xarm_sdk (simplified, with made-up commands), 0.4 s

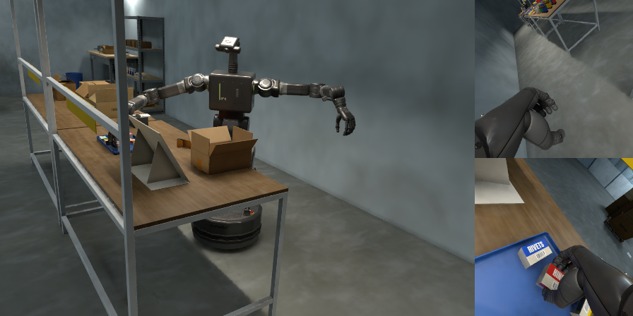R 501 -571 806, -8 2 -100, 93 -35 -8, 40, tips 16 18 124, 21 74 125, 4 73 125, -12 72 122, -27 70 110. L 407 693 980, -6 -5 -100, -76 -64 7, 40, tips 15 -19 124, 21 -74 126, 4 -75 125, -13 -75 121, -27 -77 109. Base. Camera 2499 445 1491, -93 -15 -32, -17 98 5
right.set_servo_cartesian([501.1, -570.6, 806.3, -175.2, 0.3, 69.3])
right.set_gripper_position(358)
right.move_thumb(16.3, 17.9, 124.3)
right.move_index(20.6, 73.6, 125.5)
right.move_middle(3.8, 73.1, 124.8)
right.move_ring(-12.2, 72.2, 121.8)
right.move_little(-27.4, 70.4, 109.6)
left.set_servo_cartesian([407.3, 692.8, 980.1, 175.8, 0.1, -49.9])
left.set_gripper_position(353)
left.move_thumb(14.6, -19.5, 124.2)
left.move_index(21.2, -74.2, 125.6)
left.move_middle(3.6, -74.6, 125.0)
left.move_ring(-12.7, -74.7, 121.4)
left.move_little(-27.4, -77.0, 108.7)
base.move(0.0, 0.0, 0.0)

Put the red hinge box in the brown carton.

right.set_servo_cartesian([508.1, -544.9, 867.7, -175.2, 0.3, 72.0])
right.set_gripper_position(227)
right.move_thumb(15.4, 31.1, 122.1)
right.move_index(20.6, 66.5, 124.4)
right.move_middle(3.9, 69.3, 123.9)
right.move_ring(-12.8, 70.2, 121.5)
left.set_servo_cartesian([407.3, 692.4, 980.3, 175.8, 0.0, -49.9])
left.set_gripper_position(357)
left.move_thumb(14.6, -19.0, 124.2)
left.move_index(21.2, -74.1, 125.6)
left.move_middle(3.6, -75.3, 124.8)
left.move_ring(-12.8, -75.3, 121.9)
left.move_little(-27.1, -76.8, 109.2)
base.move(0.0, -0.1, 0.0)
